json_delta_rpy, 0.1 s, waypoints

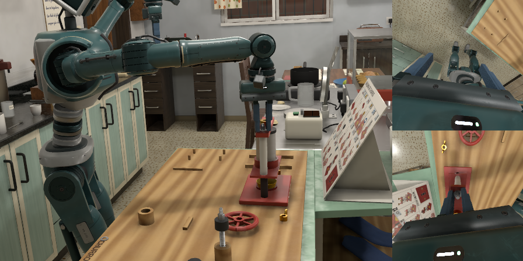R 547 -492 1105, 0 0 -100, -100 10 0, 18. L 316 157 1295, 0 0 -100, 0 -100 0, 110. Base. Camera 243 -1668 1442, 11 96 -27, 99 -13 -6

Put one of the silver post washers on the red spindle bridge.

{"right": {"position": {"x": -0.1, "y": 0.0, "z": 0.9}, "rotation": {"roll": -0.5, "pitch": -0.4, "yaw": 0.2}, "grip": 0.31}, "left": {"position": {"x": 0.0, "y": 0.0, "z": -0.3}}, "base": {"forward": -0.1, "left": 0.3, "turn_left": 0.0}}
